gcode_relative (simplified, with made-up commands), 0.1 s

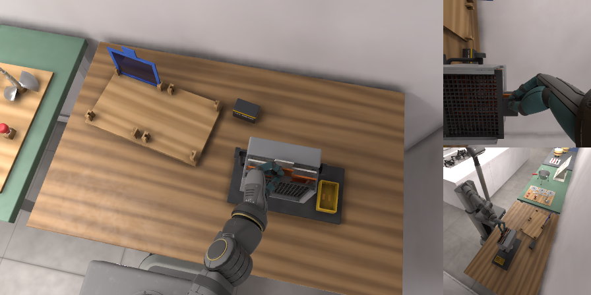R 414 -235 250, 49 -59 -64, 87 34 36, 0, tips 14 34 104, 20 46 107, 3 46 106. Base. Camera 208 -163 923, 35 7 -94, 20 -98 0

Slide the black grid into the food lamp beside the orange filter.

M100 (thumb) 0.3 -2.1 0.0
M100 (index) 0.3 2.8 -0.1
M100 (middle) -0.3 2.1 0.0
